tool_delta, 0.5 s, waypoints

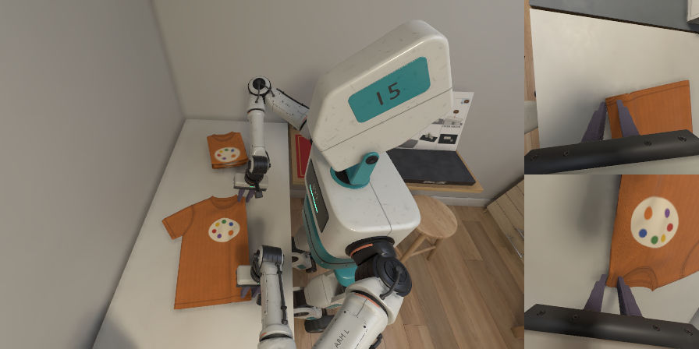R -69 871 592, -25 96 10, -97 -25 -9, 26. L -33 871 212, -24 97 -9, -97 -25 -8, 26. Base. Camera 1675, 1 77 64, 100 -1 0

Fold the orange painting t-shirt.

R498500483506500499514 L501501482506500500514 B500500500
